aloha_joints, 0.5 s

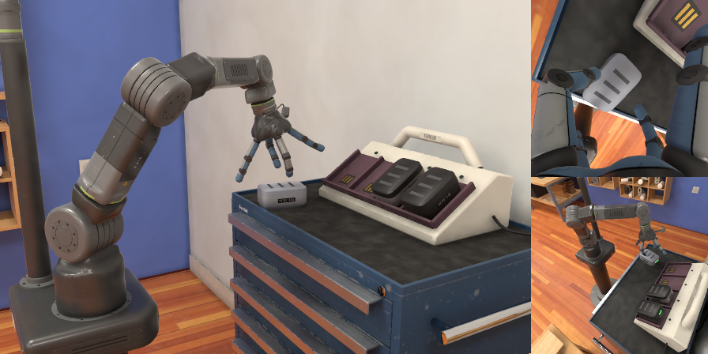R joints -125 -32 -91 93 135 -76 -40, 527 64 1061, 28 -6 -96, -22 -98 0, 76, tips 0 -46 147, 111 0 132, 1 46 146, -115 0 129. Camera -188 -1148 1407, 47 85 -25, 88 -48 -1
[-2.180, -0.551, -1.586, 1.629, 2.362, -1.322, -0.690, 0.51, 0.000, -0.046, 0.147, 0.111, 0.000, 0.132, 0.001, 0.046, 0.146, -0.115, 0.000, 0.129]

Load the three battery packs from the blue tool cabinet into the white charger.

[-2.191, -0.567, -1.609, 1.671, 2.341, -1.278, -0.663, 0.62, 0.000, -0.057, 0.147, 0.115, 0.000, 0.129, 0.000, 0.057, 0.146, -0.114, 0.000, 0.130]
